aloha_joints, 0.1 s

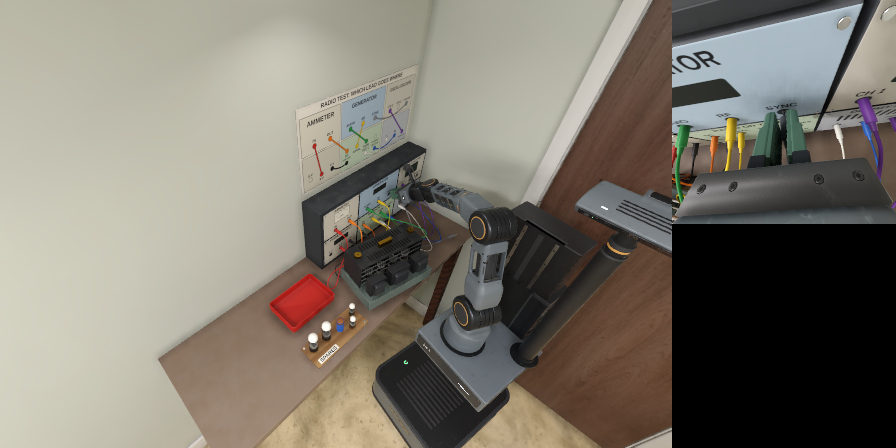R joints 109 9 107 68 27 97, -40 -537 198, 16 -83 -54, -98 -20 0, 10. Torso joints 365. Base. Camera 773 238 1039, -41 -61 -68, -84 55 1
[1.901, 0.158, 1.862, 1.189, 0.474, 1.688, 0.11, 0.365, 0.000, 0.000, 0.000]

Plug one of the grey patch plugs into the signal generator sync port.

[1.887, 0.188, 1.827, 1.182, 0.462, 1.705, 0.00, 0.365, 0.000, 0.000, 0.000]
